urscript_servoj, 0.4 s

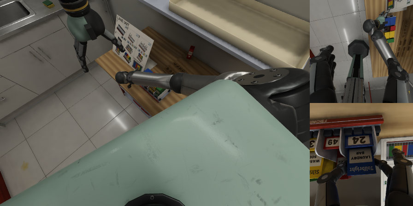R joints 39 13 -62 61 -5 -97 35, 612 -241 89, 20 -70 -69, 96 26 2, 52, tips 0 -36 144, 23 79 145, 0 33 146, -23 88 141. L joints 130 3 -110 92 -71 40 -91, 484 -39 503, 0 0 -100, 0 -100 0, 126, tips 0 76 145, 23 -74 147, 0 -74 147, -23 -74 147. Torso joints 916. Base. Head -31 66. Camera 106 -32 819, 35 -21 -91, -52 -86 0
servoj([0.6722, 0.2339, -1.0810, 1.0570, -0.0903, -1.6868, 0.6048]) # right
rq_move(151) # right
set_thumb([0.000, -0.036, 0.144]) # right
set_index([0.023, 0.079, 0.145]) # right
set_middle([0.000, 0.033, 0.146]) # right
set_ring([-0.023, 0.088, 0.141]) # right
servoj([2.2768, 0.0519, -1.9179, 1.6116, -1.2360, 0.6912, -1.5886]) # left
rq_move(0) # left
set_thumb([0.000, 0.076, 0.145]) # left
set_index([0.023, -0.074, 0.147]) # left
set_middle([0.000, -0.074, 0.147]) # left
set_ring([-0.023, -0.074, 0.147]) # left
set_torso([0.916])
set_base([0.000, 0.000, 0.0000])
set_head([-0.5426, 1.1511])

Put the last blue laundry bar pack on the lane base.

servoj([0.6712, 0.2341, -1.0806, 1.0572, -0.0905, -1.6849, 0.6046]) # right
rq_move(143) # right
set_thumb([0.000, -0.038, 0.144]) # right
set_middle([0.000, 0.036, 0.147]) # right
set_ring([-0.023, 0.089, 0.140]) # right
servoj([2.2777, 0.0523, -1.9170, 1.6126, -1.2365, 0.6915, -1.5880]) # left
set_base([0.000, 0.000, 0.0004])
